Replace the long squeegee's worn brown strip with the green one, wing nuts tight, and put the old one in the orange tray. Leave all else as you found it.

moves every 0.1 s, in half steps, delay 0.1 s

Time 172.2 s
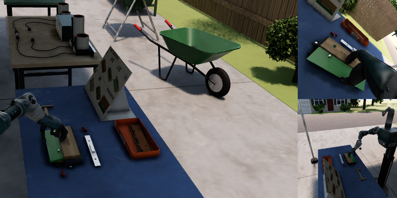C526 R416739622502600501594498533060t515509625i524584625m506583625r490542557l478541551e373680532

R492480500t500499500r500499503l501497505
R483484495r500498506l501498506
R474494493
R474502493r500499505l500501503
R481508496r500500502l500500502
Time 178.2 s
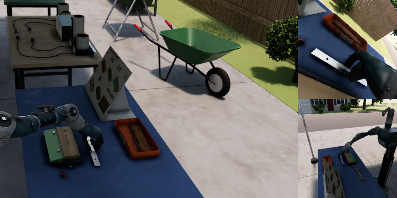C526 R459748623503600501595497531009t515534624i524558625m506558625r490540565l479540558e385685548

R498480500t503526489i498486494m499488494r500500497l501501498
R494462501500500498500l501501498
R482448501501500494500r500500497l501501498
R464446501504500487500i497487495r500500497l500500498
R435454500506500480500
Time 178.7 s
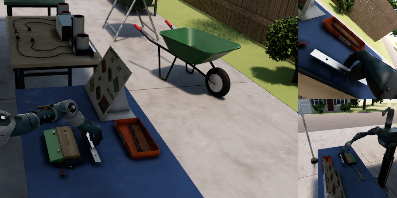C526 R458741623505600502595495531008t515535624i524557625m507558625r490540561l479541555e385683546

R410464499508498476500r500501497l500500498e455486445
R396470501507498482500e458484449
R393476502503498493500
R401484505496498511500m498487494r500501499l500501499
R415490504492498522500
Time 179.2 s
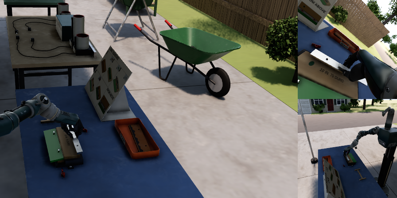C526 R436732623520598507593479531008t515535624i524557625m507558625r490541557l479541552e375680534

R436496504492498522500
R452502503493498518500t504526489r499501499
R470510502496500513500
R484516503498500509500
R492512501
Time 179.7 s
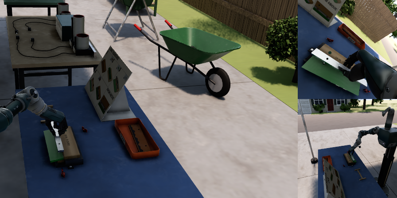C526 R420732623505600502594495533007t515535624i524557625m505557625r490542556l478542551e374679533

hold
hold
hold
R500500502
R502500502500498500500
R502502500500496500500
